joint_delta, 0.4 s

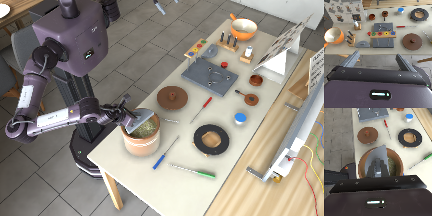R joints 46 62 -36 114 -72 13 -122, 470 -142 1035, 17 68 -71, 97 -23 0, 14. L joints 100 142 -61 128 -79 23 -107, 264 523 1168, 68 2 -73, -14 -98 -15, 110. Torso joints 745. Base. Camera 931 -695 1987, -32 53 -78, 86 51 0

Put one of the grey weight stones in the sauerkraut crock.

R515502453506501539441486 B500500500
